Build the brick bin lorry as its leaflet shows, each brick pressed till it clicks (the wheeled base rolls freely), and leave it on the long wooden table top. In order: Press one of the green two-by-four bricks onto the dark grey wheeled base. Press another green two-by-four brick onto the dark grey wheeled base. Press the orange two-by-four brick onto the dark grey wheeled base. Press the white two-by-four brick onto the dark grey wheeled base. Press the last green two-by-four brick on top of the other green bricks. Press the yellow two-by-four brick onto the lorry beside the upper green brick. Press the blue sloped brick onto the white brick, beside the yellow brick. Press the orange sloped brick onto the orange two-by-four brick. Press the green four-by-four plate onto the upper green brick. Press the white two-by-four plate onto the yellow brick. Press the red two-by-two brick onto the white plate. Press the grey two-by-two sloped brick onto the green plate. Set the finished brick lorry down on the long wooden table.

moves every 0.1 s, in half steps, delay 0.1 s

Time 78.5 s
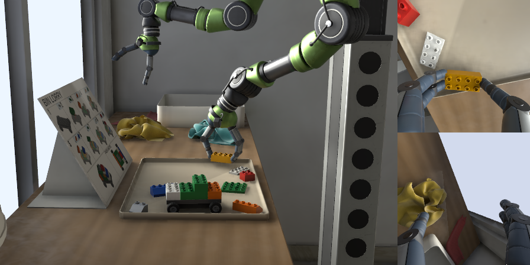C513 R434553747442581505422443526126t500425646i512574647m488574647e535504721 L517605637500600500404500529057t500536644i512462647m488462647e589507579

L472470391500432500500
L468474376500422500500
L466474368498416500500
L466474364498414500500
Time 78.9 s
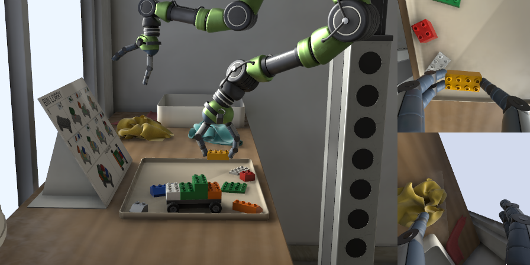C513 R434553747442581505422443526126t500425646i512574647m488574647e535504721 L512600620501600501400501494057t500536644i512462647m488462647e597506583

L463474362498414500500
L463476362498414500500
L463474362498414500500
L463474362498414500500
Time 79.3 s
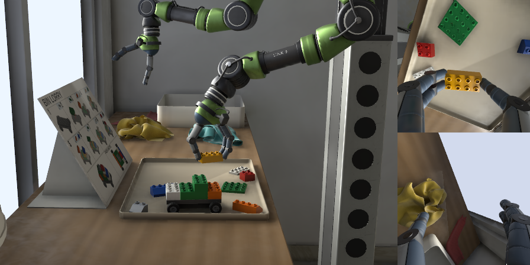C513 R434553747442581505422443526126t500425646i512574647m488574647e535504721 L506596600500600502414501450057t500536644i512462647m488462647e598506593

L465474362498414500500
L463474362498414498500
L465476362498414498500
L463474362498414498500
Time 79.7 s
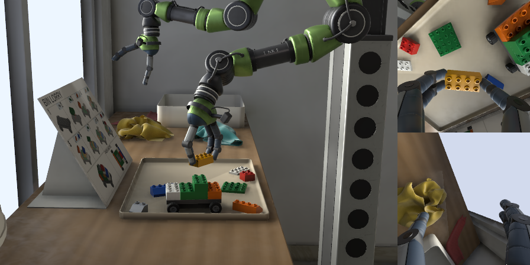C513 R434553747442581505422443526126t500425646i512574647m488574647e535504721 L500592578500600503445502416057t500536644i512462647m488462647e590509601

L463476362498414498500
L464484366498418498500
L468494376498424498500
L477514405498442498500
